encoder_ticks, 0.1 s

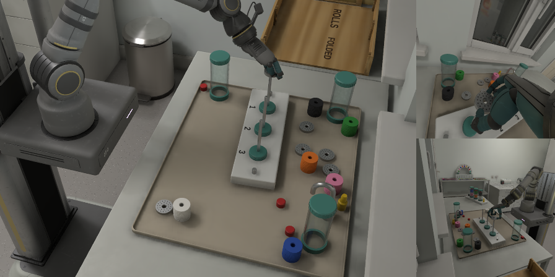R joints -56 27 -27 94 -35 37 111, 550 231 162, 29 29 -91, 71 -70 0, 23, tips 13 15 91, 14 63 92, 5 38 55. Torso joints 474. Base. Camera 687 -839 969, -20 68 -70, 96 28 0
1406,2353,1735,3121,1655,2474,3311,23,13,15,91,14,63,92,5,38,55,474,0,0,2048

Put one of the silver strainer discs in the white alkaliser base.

1399,2356,1732,3131,1649,2466,3323,8,13,18,90,15,58,91,5,38,55,474,0,0,2048
